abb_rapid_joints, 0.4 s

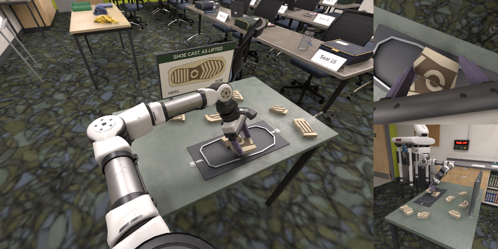R joints -27 87 89 100 64 73 60, 640 -296 66, -35 -43 -83, -78 62 1, 88. Torso joints 623. Base. Head -9 44. Camera 251 -13 578, 71 -11 -69, -16 -99 0
MoveAbsJ [-27.2,87.2,89.3,99.7,63.6,73.1,60.1], vmax, fine, tool0;
g_MoveTo 87.7;
Set_torso [622.5];
Set_base [0.0,0.0,0.0];
Set_head [-9.0,44.0];

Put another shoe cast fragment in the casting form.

MoveAbsJ [-27.2,86.7,89.8,99.5,64.0,73.1,60.9], vmax, fine, tool0;
g_MoveTo 81.7;
Set_base [-0.1,-0.3,0.0];
